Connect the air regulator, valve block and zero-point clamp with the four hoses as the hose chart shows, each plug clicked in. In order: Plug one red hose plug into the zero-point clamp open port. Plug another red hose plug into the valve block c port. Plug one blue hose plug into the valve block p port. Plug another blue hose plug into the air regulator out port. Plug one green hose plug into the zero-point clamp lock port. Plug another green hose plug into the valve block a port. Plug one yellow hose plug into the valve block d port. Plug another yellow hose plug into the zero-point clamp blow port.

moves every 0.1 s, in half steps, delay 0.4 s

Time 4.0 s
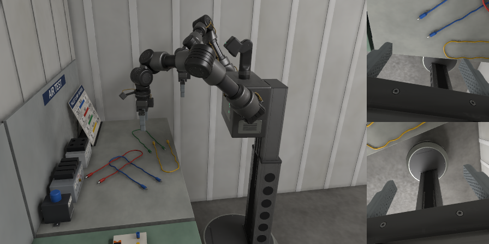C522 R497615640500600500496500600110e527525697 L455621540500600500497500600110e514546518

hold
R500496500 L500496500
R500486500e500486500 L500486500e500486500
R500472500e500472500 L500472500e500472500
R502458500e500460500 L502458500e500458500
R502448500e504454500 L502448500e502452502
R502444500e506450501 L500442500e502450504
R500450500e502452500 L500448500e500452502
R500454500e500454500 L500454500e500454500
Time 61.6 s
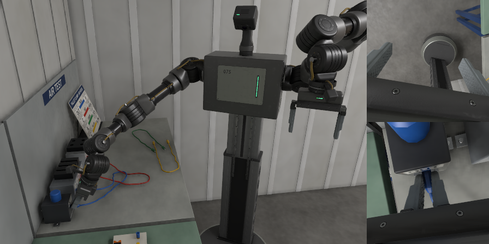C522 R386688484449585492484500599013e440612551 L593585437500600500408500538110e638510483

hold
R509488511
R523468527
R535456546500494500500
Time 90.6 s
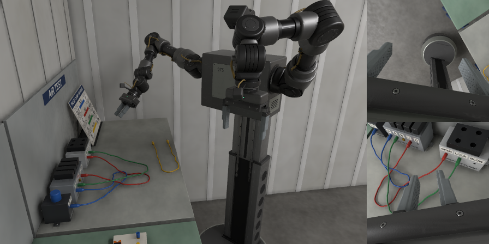C522 R410635609445564446430500572028e454550693 L539585441500600500426500567110e599510469

R500500502 B500500419
L500500500 B500500418
B500500415
R502498500 B499500414
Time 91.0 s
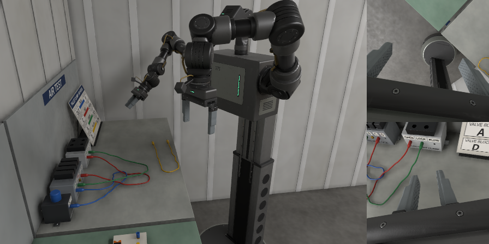C522 R417635645435564460448500585028e479550717 L506585453500600500442500582110e571510467

B499500413
B500500413
B500500413
L500500500 B500500414
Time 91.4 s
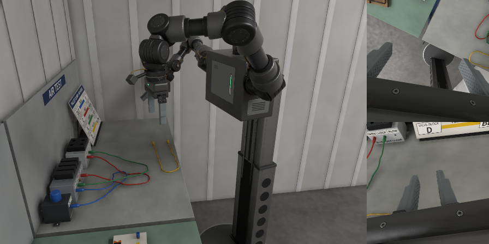C522 R435635683427564477470500596028e512550737 L473585474500600500464500593110e540510471

B500500415
B500500417
B499500418
B499499420
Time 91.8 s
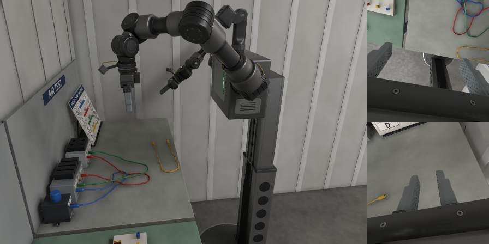C522 R463635717424564497496500600028e551550749 L445585505500600500490500599110e509510485

B500499422
B500499426
B500499430
B500499433
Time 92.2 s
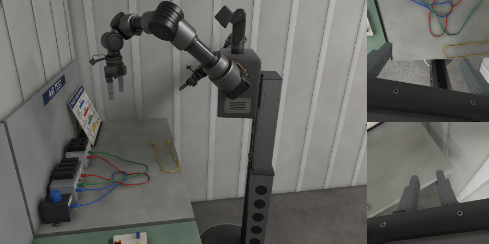C522 R496635741425564516521500598028e590550750 L427585540501600500514500599110e484510505

B500499437
L500500498 B499499442
B499499446
R498500498 L500500496 B500499450
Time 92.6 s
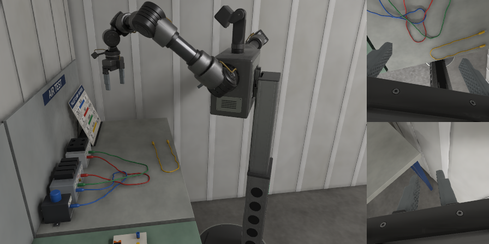C522 R530635754430564532542500591028e624550743 L419585574500600500536500593110e467510527

B500499455
B499499461
B499499467
B500499472
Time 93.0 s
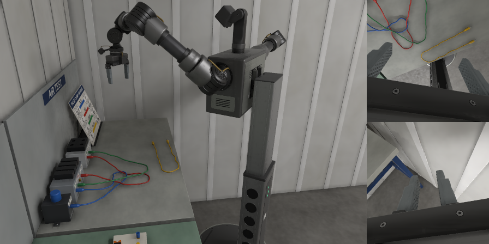C522 R558635760437564543556500583028e650550732 L418585601500600500551500586110e456510548

L500500496 B500499478
R498498500 B500499484
R496498500 L498500496 B500499491
R496500500 L498500498 B500499496
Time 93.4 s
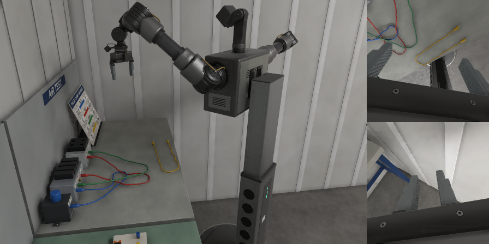C522 R576635761442564550565500576028e666550722 L419585618500600500560500580110e452510562

hold
hold
hold
L513528508504508504460 B500500500
